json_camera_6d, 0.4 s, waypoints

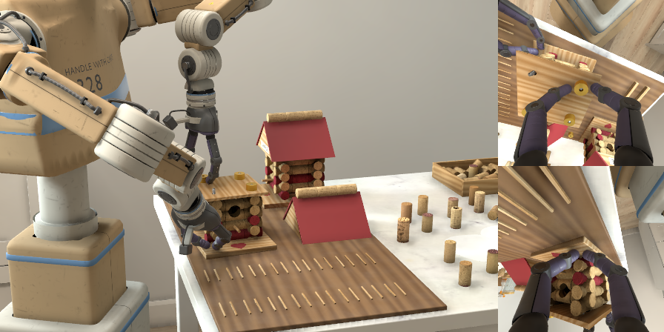R -77 155 1650, 21 54 82, -95 -7 29, 4, tips 0 -11 146, 0 10 146. L -96 18 1735, 1 96 29, -61 -22 76, 29, tips 0 23 146, 0 -22 146. Base. Camera 658, -1 -96 -29
{"right": {"position": [-0.077, 0.155, 1.650], "rotation": [-0.213, 0.841, -0.497, -0.955, -0.072, 0.288], "gripper": 0.004, "thumb": [0.000, -0.011, 0.146], "index": [0.000, 0.010, 0.146]}, "left": {"position": [-0.096, 0.018, 1.735], "rotation": [-0.790, 0.186, -0.585, -0.613, -0.222, 0.758], "gripper": 0.029, "thumb": [0.000, 0.023, 0.146], "index": [0.000, -0.022, 0.146]}, "base": [0.000, 0.000, 0.000]}

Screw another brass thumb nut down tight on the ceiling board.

{"right": {"position": [-0.078, 0.161, 1.650], "rotation": [-0.218, 0.835, -0.505, -0.955, -0.075, 0.288], "gripper": 0.008, "thumb": [0.000, -0.013, 0.147], "index": [0.000, 0.010, 0.148]}, "left": {"position": [-0.096, 0.017, 1.736], "rotation": [-0.794, 0.184, -0.579, -0.608, -0.224, 0.762], "gripper": 0.019, "thumb": [0.000, 0.017, 0.146], "index": [0.000, -0.016, 0.146]}, "base": [0.000, 0.000, 0.000]}
